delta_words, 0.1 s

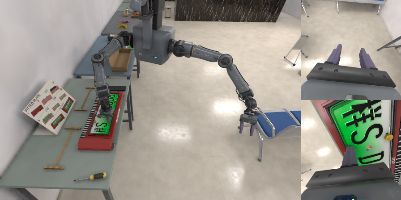R -320 1003 908, 0 100 0, -98 0 19, 0. L 660 922 727, -25 61 -75, -95 0 31, 56. Base. Camera 1100, 1 66 76, 100 -1 0

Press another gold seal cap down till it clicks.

R down 8 away 1 tipaway 0 L right 0
